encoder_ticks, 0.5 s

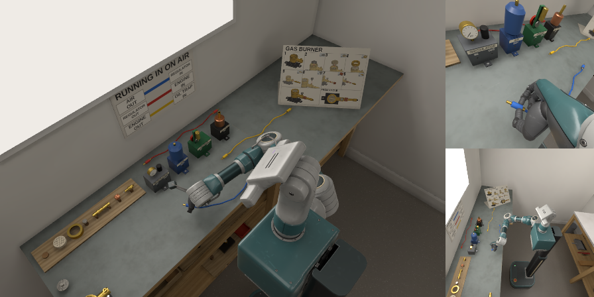R joints 62 30 -87 113 -141 99 -33, 475 -18 51, 10 35 -93, 50 -83 -26, 1, tips 18 34 106, 18 57 108, 7 45 62, -10 43 55, -22 42 50. Torso joints 761. Base. Camera -106 364 1227, 46 -45 -77, -72 -69 -3
2757,2393,1056,3338,449,3173,1671,1,18,34,106,18,57,108,7,45,62,-10,43,55,-22,42,50,761,0,0,2048

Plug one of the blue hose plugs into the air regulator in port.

2733,2326,1137,3202,512,3192,1817,0,19,40,104,20,50,105,7,45,62,-10,43,55,-21,41,51,761,0,0,2048
